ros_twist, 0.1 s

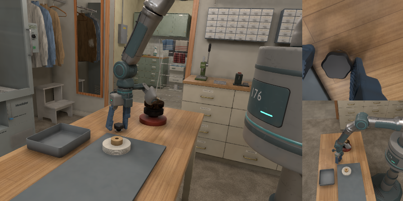R 523 -387 843, -1 -1 -100, -87 -49 1, 60. Base. Camera 486 474 1202, -9 -96 -26, -100 7 7

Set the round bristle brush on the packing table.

twist: {linear: {x: -0.028, y: -0.022, z: 0.180}, angular: {x: 0.00, y: 0.00, z: 0.00}}
gripper: {position: 0.060}
cmd_vel: {linear: {x: 0.000, y: 0.000}, angular: {z: 0.00}}
